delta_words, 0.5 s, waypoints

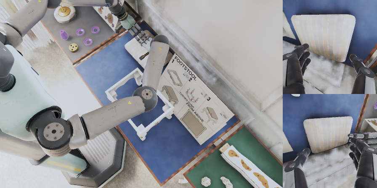R -25 1213 740, -13 89 43, -62 -41 67, 110, tips 0 -64 145, 23 63 147, 0 63 147, -23 63 147. L -118 1279 902, 44 88 -19, -49 41 77, 110, tips 0 65 145, 23 -64 147, 0 -63 147, -23 -63 147. Base. Camera 1379, -7 93 37, 100 7 0

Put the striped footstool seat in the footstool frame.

R right 30 down 76 away 6 tipaway 2 tipright 3 open 1t500499500i500500500m500500500r500500500 L down 5 tipaway 0 close 1t500500500i500500500m500500500r500500500 B500500500
